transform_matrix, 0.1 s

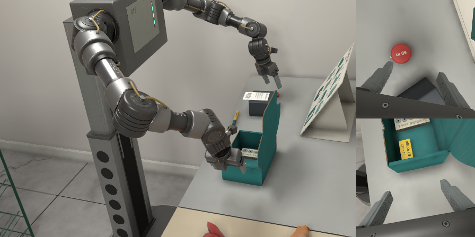R 491 -217 124, 1 50 -87, 100 -2 0, 90. L 489 516 90, 28 16 -95, 76 -64 11, 82. Base. Camera 890 -1364 1031, -39 78 -49, 92 38 -12
right matrix: 0.012 1.000 0.010 0.491 0.866 -0.015 0.500 -0.217 0.500 0.003 -0.866 0.124; gripper: 0.090
left matrix: 0.593 0.757 0.276 0.489 0.746 -0.645 0.164 0.516 0.302 0.109 -0.947 0.090; gripper: 0.082
base: 0.000 0.000 0.000

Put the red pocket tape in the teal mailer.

right matrix: 0.012 1.000 0.010 0.492 0.866 -0.015 0.500 -0.217 0.500 0.002 -0.866 0.124
left matrix: 0.515 0.846 0.138 0.482 0.825 -0.533 0.190 0.540 0.234 0.016 -0.972 0.062
